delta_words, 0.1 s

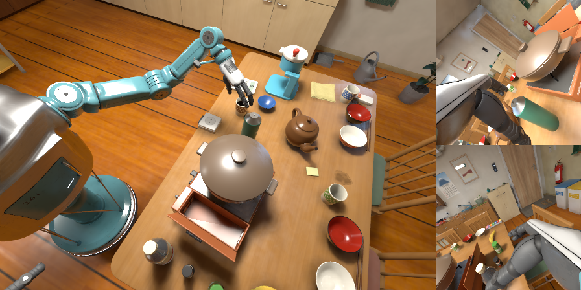R -280 462 -49, 69 47 56, 54 18 -82, 96, tips 15 -12 123, 21 106 124, 4 106 125. L 103 543 551, 33 94 -12, -51 28 81, 96, tips 15 12 123, 21 -106 124, 4 -106 125. Camera 780, 4 85 53, 100 -5 0

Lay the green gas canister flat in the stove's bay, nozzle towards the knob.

R right 0 tipaway 0 L right 11 down 1 near 19 tipaway 9 cw 10 tipright 5
